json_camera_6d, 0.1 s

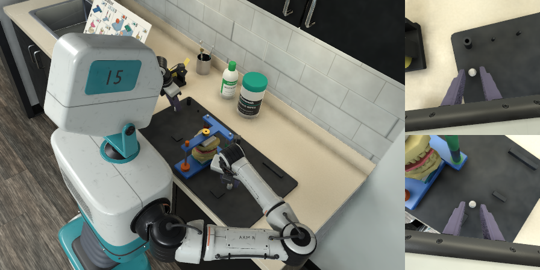R 100 169 1248, 5 42 91, 92 32 -20, 36. L -119 -132 1535, 19 51 84, 62 61 -50, 35. Base. Camera 1073, 9 -68 -73
{"right": {"position": [0.100, 0.169, 1.248], "rotation": [0.379, -0.848, 0.370, 0.924, 0.325, -0.201], "gripper": 0.036}, "left": {"position": [-0.119, -0.132, 1.535], "rotation": [0.766, -0.612, 0.199, 0.616, 0.609, -0.500], "gripper": 0.035}, "base": [0.000, 0.000, 0.000]}

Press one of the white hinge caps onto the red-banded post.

{"right": {"position": [0.100, 0.169, 1.248], "rotation": [0.379, -0.848, 0.370, 0.924, 0.325, -0.201], "gripper": 0.036}, "left": {"position": [-0.117, -0.127, 1.544], "rotation": [0.765, -0.613, 0.196, 0.616, 0.608, -0.500], "gripper": 0.035}, "base": [0.000, 0.000, 0.000]}
